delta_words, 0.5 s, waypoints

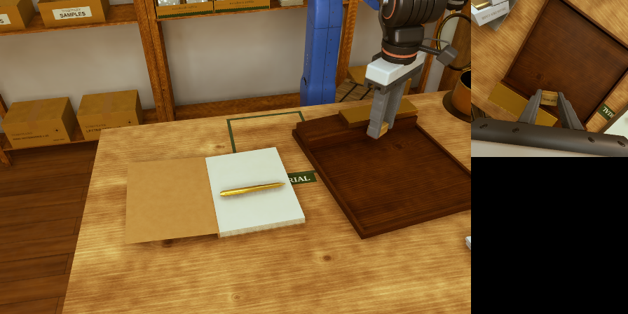R 295 523 693, 0 100 1, -76 1 -65, 39. Camera 587, -3 65 76, 100 4 0

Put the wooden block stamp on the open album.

R left 76 up 28 near 20 tipnear 1 close 10
